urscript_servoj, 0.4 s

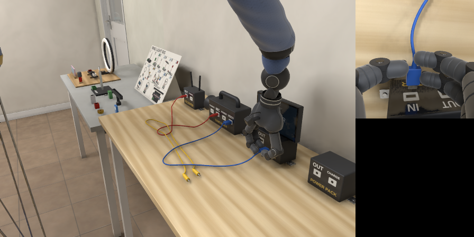R joints 68 85 -103 85 -49 8 36, 532 -797 45, 9 13 -99, 56 81 16, 10, tips 0 -20 159, 15 8 161, -15 18 161. Torso joints 889. Base. Camera -353 -1015 558, 79 46 -40, 48 -87 -5
servoj([1.1822, 1.4758, -1.8032, 1.4848, -0.8506, 0.1398, 0.6303])
rq_move(238)
set_thumb([0.000, -0.020, 0.159])
set_index([0.015, 0.008, 0.161])
set_middle([-0.015, 0.018, 0.161])
set_torso([0.889])
set_base([0.000, 0.000, 0.0000])

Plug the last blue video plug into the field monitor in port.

servoj([1.1817, 1.4591, -1.7971, 1.4460, -0.8497, 0.1537, 0.6060])
rq_move(255)
set_thumb([0.000, -0.014, 0.156])
set_index([0.015, 0.001, 0.157])
set_middle([-0.015, 0.013, 0.158])
set_base([0.000, 0.000, 0.0001])
